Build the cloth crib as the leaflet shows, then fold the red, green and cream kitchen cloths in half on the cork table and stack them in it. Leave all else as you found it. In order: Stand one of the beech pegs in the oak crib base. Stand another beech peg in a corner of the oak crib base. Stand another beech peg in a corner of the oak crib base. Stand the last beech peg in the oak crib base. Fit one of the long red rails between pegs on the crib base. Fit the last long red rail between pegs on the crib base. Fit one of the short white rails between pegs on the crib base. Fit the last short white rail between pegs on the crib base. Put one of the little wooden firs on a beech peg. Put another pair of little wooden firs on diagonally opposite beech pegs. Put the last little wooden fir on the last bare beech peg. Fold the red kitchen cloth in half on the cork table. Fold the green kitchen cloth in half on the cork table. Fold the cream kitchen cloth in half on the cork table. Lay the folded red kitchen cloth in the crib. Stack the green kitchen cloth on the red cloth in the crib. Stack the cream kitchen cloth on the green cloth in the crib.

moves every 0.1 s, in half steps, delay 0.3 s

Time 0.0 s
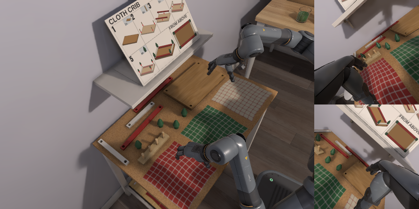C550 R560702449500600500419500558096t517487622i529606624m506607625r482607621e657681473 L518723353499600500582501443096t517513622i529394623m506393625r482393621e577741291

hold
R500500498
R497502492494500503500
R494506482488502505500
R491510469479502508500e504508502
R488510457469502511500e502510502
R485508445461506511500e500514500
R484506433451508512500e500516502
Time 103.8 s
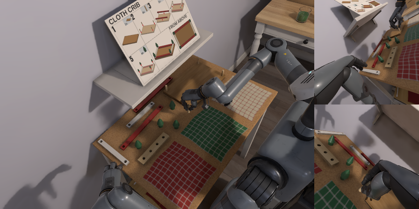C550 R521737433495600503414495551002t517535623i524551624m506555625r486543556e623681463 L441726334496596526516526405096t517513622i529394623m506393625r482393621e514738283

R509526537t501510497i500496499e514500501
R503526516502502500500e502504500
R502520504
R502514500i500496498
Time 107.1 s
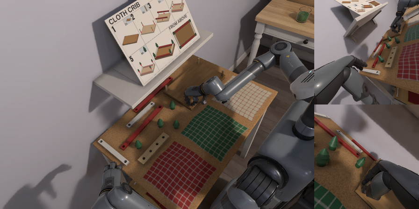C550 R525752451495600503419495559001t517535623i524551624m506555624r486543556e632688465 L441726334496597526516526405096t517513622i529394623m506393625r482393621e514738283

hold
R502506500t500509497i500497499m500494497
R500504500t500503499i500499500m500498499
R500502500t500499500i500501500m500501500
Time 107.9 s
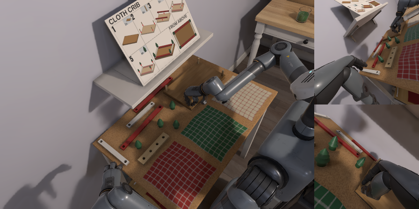C550 R525752450496600503419495559003t517534623i524552625m506556624r486543556e632688465 L441726334496597526516526405096t517513622i529394623m506393625r482393621e514738283

Rt500489500i501515500m500512500r500499505
Rt500485500i502519500m500516500r500499505
Rt500488500i502517500m500513500r500499505
Rt500494500i501510500m500508500r500499505
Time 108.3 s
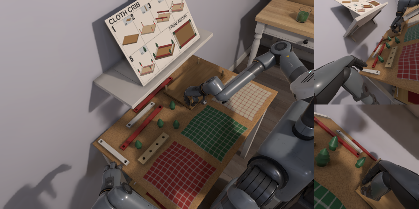C550 R525752450496600503419495559013t517529623i524557624m506561624r486542558e632688465 L441726334496597526516526405096t517513622i529394623m506393625r482393621e514738283

R500496500r500499504
R502482500502502502500r500499503
R500464502504502506500
R491452513507504507500
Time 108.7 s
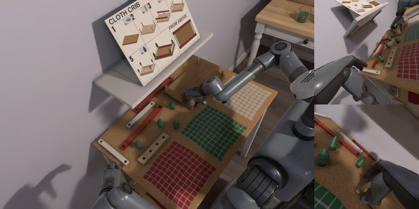C550 R525752450496600503419495558043t517516623i526576624m506576625r487541564e632688465 L441726334496597526516526405096t517513622i529394623m506393625r482393621e514738283

R480452526507506509500e498480502
R473468534507504509500
R471486537507504507500
R476496530
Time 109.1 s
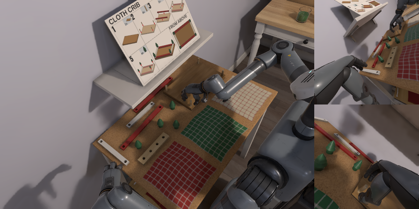C550 R524745452492599506421489560044t517516623i526577624m506577625r487540566e633685465 L441726334496597526516526405096t517513622i529394623m506393625r482393621e514737283

R482496522502502504500
R489498511
R495498506
hold
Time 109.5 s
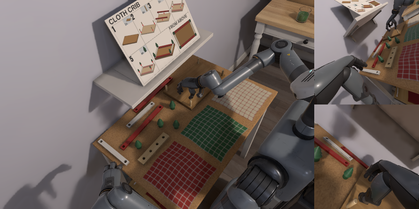C550 R518741460488599510423484562044t517516623i526577624m506577625r487540566e630685464 L441726335496597526516526405096t517513622i529394623m506393625r482393621e514737283

hold
hold
Rt499508500i501506500m500506501r500500497
Rt498510499
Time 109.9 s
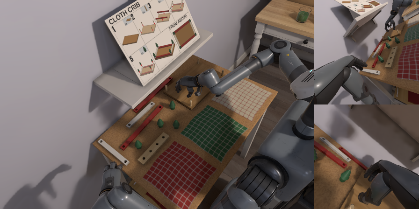C550 R517741461487599511423483562044t517516623i526577624m506577625r487540566e630685464 L441726334496597526516526405096t517513622i529394623m506393625r482393621e514737283

Rt498510499i501506500m500506501
Rt500509499i501506500m500506500r500499498
Rt501508500i501506500m500506501
Rt502508499i501505500m500505500r500499498
Rt502508499i500504500m500505500r500499498
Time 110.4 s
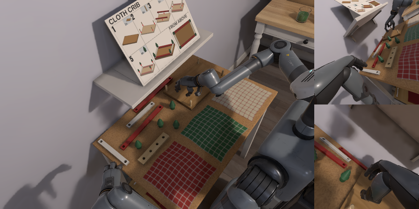C550 R517741461487599511423483562040t515527623i527584624m506584626r487540563e630685464 L441726334496597526516526405096t517513622i529394623m506393625r482393621e514737283

Rt502509499i500503500m500504499r500499498
Rt501508499m500504499r500499498
Rt501509498i500502500m500504499
Rt502509497i500502500m500505499
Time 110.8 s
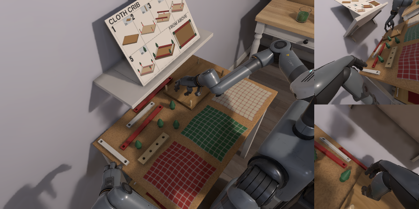C550 R517741461487599511423483562037t517536622i527590625m506590626r487539561e630685464 L441726334496597526516526405096t517513622i529394623m506393625r482393621e514737283

Rt502508498
R498500500i500502500m500502500
R486502505500502500500
R473502510
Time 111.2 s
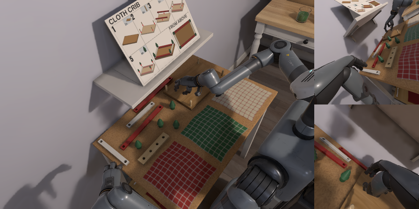C550 R517741461487599511423483562031t519547620i528592625m506596625r487538560e630685464 L441726334496597526516526405096t517513622i529394623m506393625r482393621e514737283

R455502516500502500500i500501500
R441502519500504500500i500501500e445502493
R432504522i500501500
R426504526502504502500i500501500
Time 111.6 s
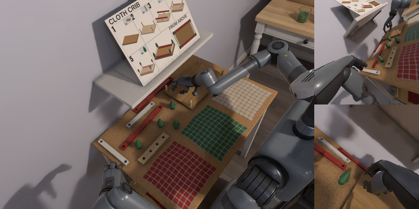C550 R511742463487599511424483563028t520550619i528594625m506597625r487538560e625686464 L441726334496597526516526405096t517513622i529394623m506393625r482393621e514737283

R424504531i500501500
R425508533500502502500i500501500
R427510536i500501500e429510470
R429512536i500501500e433508466
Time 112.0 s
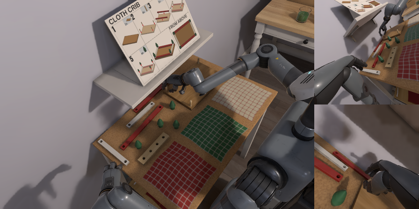C550 R498742468487599511426483565029t520551619i528595625m506597625r487538560e614688462 L441726334496597526516526405096t517513622i529394623m506393625r482393621e513738283

R439520533e441514465
R452534528
R471540519
R491546507
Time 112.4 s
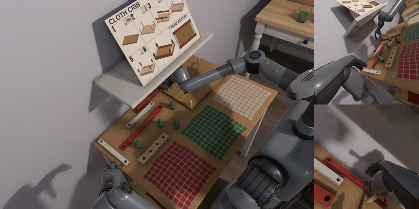C550 R481746476487599511426483565030t520550619i528596625m506597625r487538560e596691453 L441727334496597526516526405096t517513622i529394623m506393625r482393621e514738283

R500538502
R500526502
R500516500
R500508500
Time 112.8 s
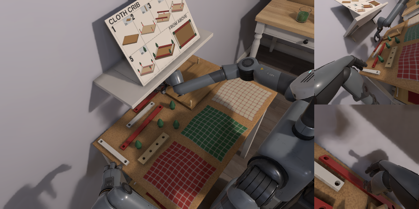C550 R477753478487599511426483565030t520550619i528596625m506597625r487538560e592695450 L441726334496597526516526405096t517513622i529394623m506393625r482393621e514738283

R500502500500502500500
hold
R500500500
hold
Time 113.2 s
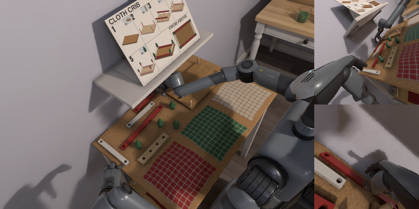C550 R477756478487598511426482565030t520550619i528596625m506597625r487538560e591697449 L441726334496597526516526405096t517513622i529394623m506393625r482393621e514737283

hold
R504502500
R506506499500500498500
R506510499
R506512497498500498500
R504516498
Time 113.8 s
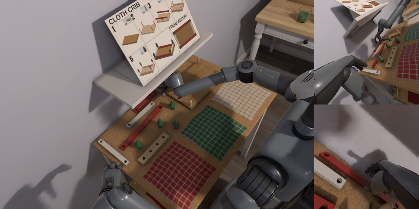C550 R477757478487598512426482565030t520550619i528596625m506597625r487538560e591697449 L441726334496597526516526405096t517513622i529394623m506393625r482393621e514737283

R504518500
R502516500
R500510500
R500506500
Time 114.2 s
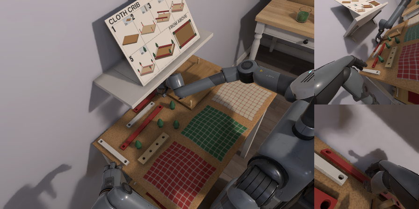C550 R479760478488599511426484566030t520550619i528596625m506597625r487538560e592699449 L441726334496597526516526405096t517513622i529394623m506393625r482393621e514737283

hold
R500506500t499498500
Rt499496501
Rt499495501
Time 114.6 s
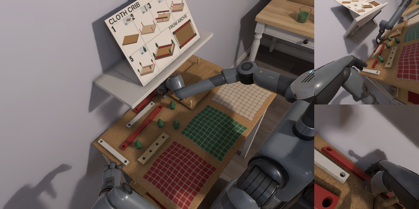C550 R479761478488599511426484566029t519551618i528596625m506597625r487538560e592700449 L441726334496596526516526405096t517513622i529394623m506393625r482393621e514737283

R500506500t499496501
R500506500t500498500
Rt501500500
Rt501502499
R500504500498500498500t502504499
R498504500496500496500t502506498
R496502500496500494500
R498500500495498492500t500502500
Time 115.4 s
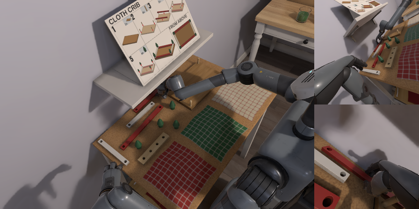C550 R479762478488599511426484566029t520551617i528596625m506597625r487538560e592700448 L441726334496597526516526405096t517513622i529394623m506393625r482393621e514737283

R498500500495498492500t499497502
R498502500496500494500t498496502
Rt499496502
R500504500498500498500
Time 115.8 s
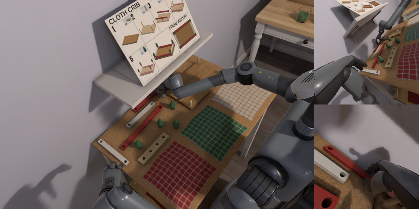C550 R479762478491599508426488566024t521556616i528596625m506597624r487538560e590699447 L441726334496597526516526405096t517513622i529394623m506393625r482393621e514737283

Rm500501501
hold
hold
Ri499494501m500499501
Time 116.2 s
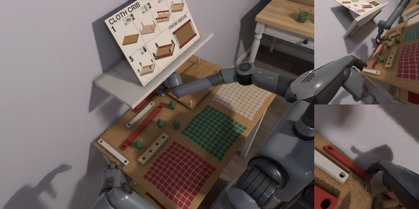C550 R479761478494600506426491566028t520552618i528596625m506597624r487538560e589699446 L441726334496597526516526405096t517513622i529394623m506393625r482393621e514737283

Rm500499500
Ri499494500
Ri499494500
Ri499494500
Ri499494500
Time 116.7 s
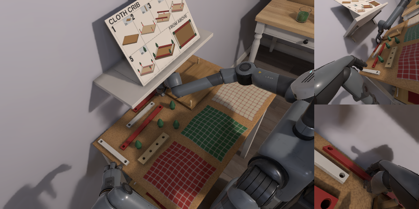C550 R479761478494600506426491566026t520551618i528592625m506596625r487538560e589699446 L441726334496596526516526405096t517513622i529394623m506393625r482393621e514737283

Rt499501499
Rt499500499
hold
Rt500501499
Rt501503498
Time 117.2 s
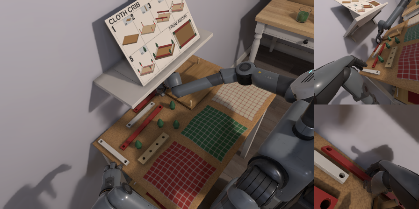C550 R479761478494600506426491566025t519551618i527588625m506596625r487538560e589699446 L441726334496597526516526405096t517513622i529394623m506393625r482393621e514737283

Rt502505498i500496500
Rt503506497m500499500
Rt503507498
Rt502505499
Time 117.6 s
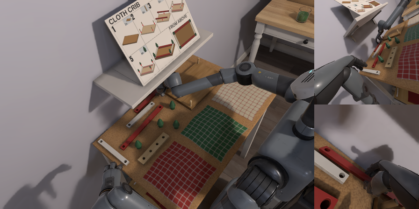C550 R479761478494600506426491566024t519551617i527588625m506596625r487538560e589699446 L441726334496597526516526405096t517513622i529394623m506393625r482393621e514737283

R500502498
Rt500503499
R500500500t500502499
Rt499501499e498492500
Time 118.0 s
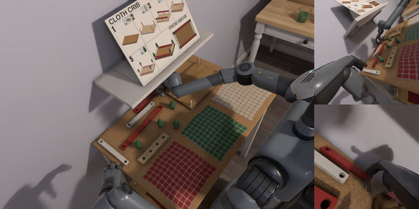C550 R479761478494600506426491566023t521553618i527589625m506596625r487538560e589699446 L441726334496597526516526405096t517513622i529394623m506393625r482393621e514737283

Rt498499499
hold
Rt500498501
Rt502500500
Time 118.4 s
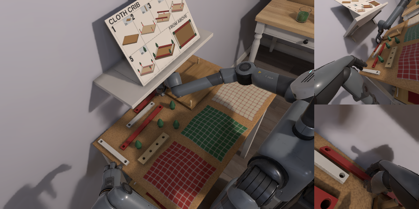C550 R479761478494600506426492566024t520552618i527589625m506596624r487538560e589698446 L441726334496597526516526405096t517513622i529394623m506393625r482393621e514737283

Rt503502500
Rt504505499i500495500m500491500
Rt503507498i499493500
Rt502507497i499491500m500491500
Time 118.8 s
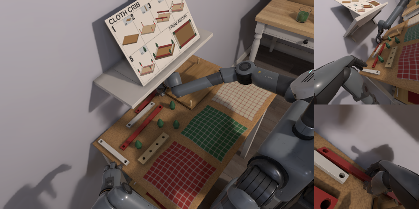C550 R479761478494600506426492566025t519549619i527587625m506595625r487538560e589698446 L441726334496597526516526405096t517513622i529394623m506393625r482393621e514737283

Rt499505497m500491499
Rt497502498i499491500m500491499
Rt495501498i499491500
Rt495502498
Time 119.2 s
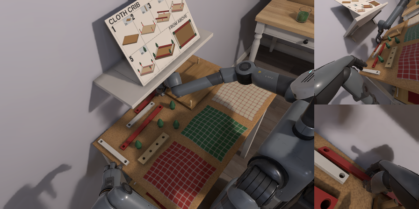C550 R478761478494600506425491566020t521551619i527586625m506589625r487538560e589698446 L441726334496597526516526405096t517513622i529394623m506393625r482393621e514737283

Rt497505497
hold
hold
R502498500
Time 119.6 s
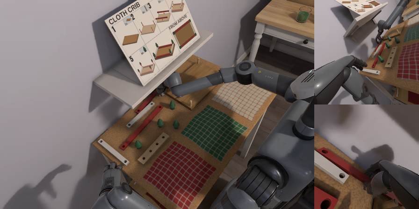C550 R478761478494600506426491566020t517548619i527583625m506585624r487538560e589698446 L441726334496597526516526405096t517513622i529394623m506393625r482393621e514737283

R502494500
R500488500
R500482500
R500480500
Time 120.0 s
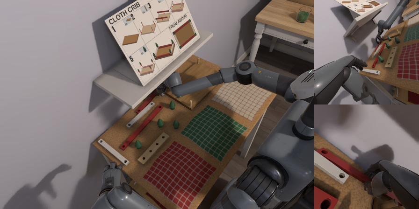C550 R479761478494600506426492566020t515548619i527583625m506585624r487538560e589697447 L441726334496597526516526405096t517513622i529394623m506393625r482393621e514737283

R500478500
R500480500
R500484500
R500490500
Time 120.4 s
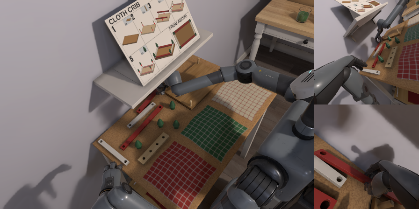C550 R479757478494600506426492566020t515547619i527582625m506585624r487538560e589696447 L441726334496597526516526405096t517513622i529394623m506393625r482393621e514737283

R500492500
hold
hold
hold
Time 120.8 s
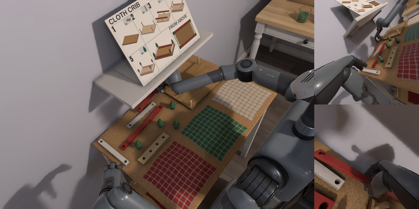C550 R479755478494600506426492566020t515547619i527582625m506585624r487538560e589695448 L441726334496597526516526405096t517513622i529394623m506393625r482393621e514737283

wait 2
R502488500500504500500
R504478500500508502500
R506466497502514504500
R510462499502518504500
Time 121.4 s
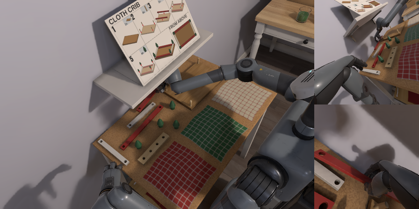C550 R479754478494600506426492566020t515547619i527582625m506585624r487538560e589694448 L441726334496597526516526405096t517513622i529394623m506393625r482393621e514737283

R521462508502518502500
R534472519500514502500e524480522
R547484532500510502500e539482531
R558494539500506500500
